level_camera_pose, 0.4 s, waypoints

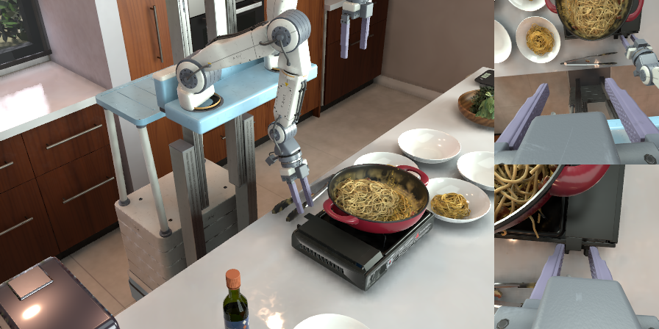R 131 957 1217, 26 93 -27, -71 0 -70, 34. L 278 542 1396, 0 100 0, -71 0 -70, 80. Camera 1081, -2 55 83, 100 4 0
R533739554526593473429500430034 L569635599500600500429500430080

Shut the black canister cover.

R526724554526593473428500430080 L570635599
